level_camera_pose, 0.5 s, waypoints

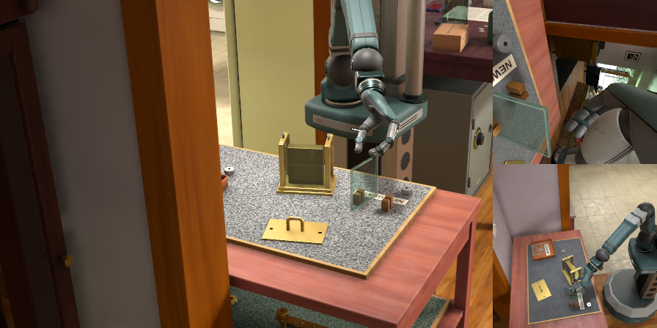R 230 749 1607, -55 61 -58, 73 0 -69, 26, tips 15 26 125, 21 67 126, 5 68 125. Base. Camera 897, -2 43 90, 100 5 0
R558687652445561442573500431026t500500500i500500500m500500500 B500500500

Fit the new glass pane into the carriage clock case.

R557696652446561443573500431025
